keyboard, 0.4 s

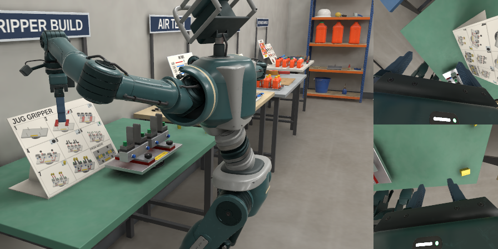R 35 398 1793, -1 100 -2, 29 2 96, 56. L -373 263 1062, 0 100 0, -34 0 94, 110. Base. Camera 578, 0 27 96, 100 0 0

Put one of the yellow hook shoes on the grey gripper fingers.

R> d41 f45 w67 q1
